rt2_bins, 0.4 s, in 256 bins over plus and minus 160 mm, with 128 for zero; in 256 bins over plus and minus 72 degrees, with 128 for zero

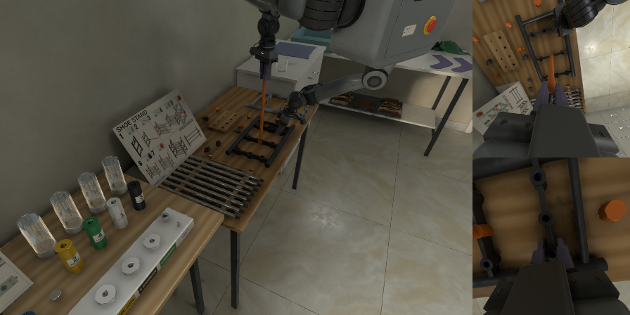R 454 -51 20, 27 16 -95, 51 -86 0, 25. L 437 89 363, 0 0 -100, -100 -7 0, 15. Base. Camera -514 846 862, 66 -42 -62, -54 -84 0

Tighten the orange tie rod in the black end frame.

0 128 128 128 128 128 128 255 128 127 128 128 128 39 231 128 128 128
